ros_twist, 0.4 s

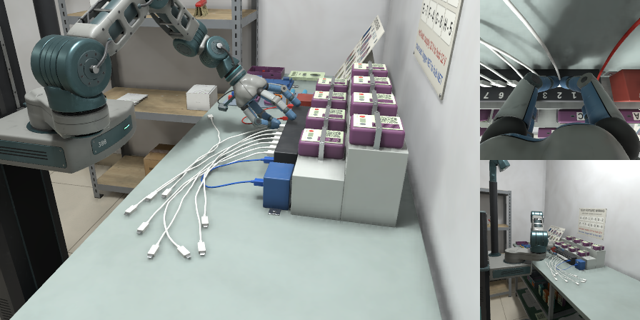R 528 314 855, 70 3 -72, 48 73 49, 77, tips 0 -14 158, 13 0 158, 0 82 158, -87 0 157. Base. Camera 743 -795 1276, -26 86 -44, 96 28 -1

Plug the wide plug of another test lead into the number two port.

twist: {linear: {x: -0.022, y: 0.002, z: -0.001}, angular: {x: 0.00, y: 0.00, z: 0.00}}
gripper: {position: 0.070}
thumb: {thumb_x: 0.000, thumb_y: 0.000, thumb_z: 0.000}
index: {index_x: 0.000, index_y: 0.000, index_z: 0.000}
middle: {middle_x: 0.000, middle_y: 0.000, middle_z: 0.000}
ring: {ring_x: 0.000, ring_y: 0.000, ring_z: 0.000}
cmd_vel: {linear: {x: 0.000, y: 0.000}, angular: {z: -0.002}}
